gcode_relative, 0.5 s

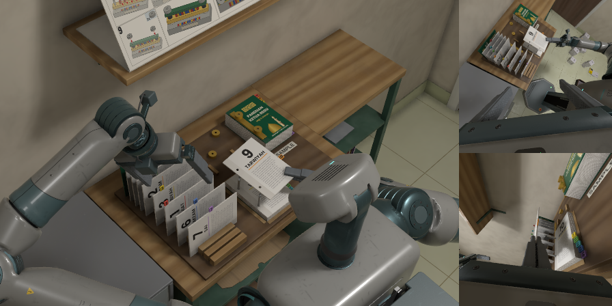R 443 -311 121, 79 62 4, 10 -6 -99, 2. L 415 85 419, -4 -45 -89, -74 -59 33, 128. Base. Camera -319 632 1512, 49 -46 -74, -65 -76 5

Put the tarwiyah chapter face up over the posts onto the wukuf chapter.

T1 G91 G1 X-1.4 Y-1.3 Z-15.9 A1.1 B2.5 C-1.6 S0.5
T2 G91 G1 X0.5 Y0.2 Z-0.2
